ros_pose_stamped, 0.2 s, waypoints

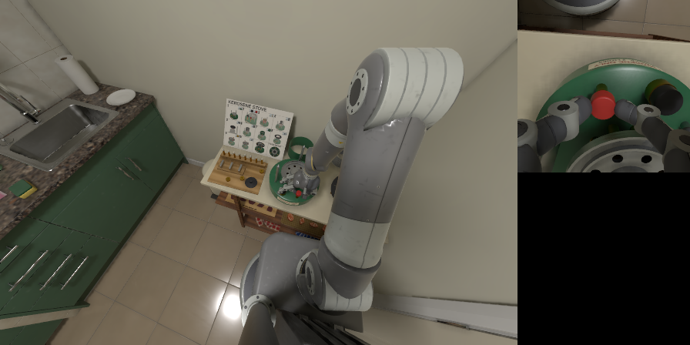R 428 64 930, 0 5 -100, 8 100 5, 22, tips 0 -24 175, 30 94 176, 0 21 177, -30 98 175. Base. Camera 8 173 1710, 53 12 -84, 23 -97 0
pose: {position: {x: 0.4283, y: 0.0639, z: 0.9301}, orientation: {x: 0.041, y: 0.999, z: 0.024, w: 0.000}}
gripper: {position: 0.0218}
thumb: {thumb_x: 0.0000, thumb_y: -0.0243, thumb_z: 0.1751}
index: {index_x: 0.0303, index_y: 0.0942, index_z: 0.1759}
middle: {middle_x: 0.0000, middle_y: 0.0208, middle_z: 0.1772}
ring: {ring_x: -0.0303, ring_y: 0.0980, ring_z: 0.1754}
base: {forward: 0.0000, left: 0.0000, turn_left: 0.000}

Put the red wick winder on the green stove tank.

pose: {position: {x: 0.4282, y: 0.0639, z: 0.9222}, orientation: {x: 0.041, y: 0.999, z: 0.019, w: -0.003}}
gripper: {position: 0.0072}
thumb: {thumb_x: 0.0000, thumb_y: -0.0108, thumb_z: 0.1704}
index: {index_x: 0.0303, index_y: 0.0942, index_z: 0.1758}
middle: {middle_x: 0.0000, middle_y: 0.0011, middle_z: 0.1693}
ring: {ring_x: -0.0303, ring_y: 0.0976, ring_z: 0.1756}
base: {forward: -0.0001, left: 0.0000, turn_left: 0.000}
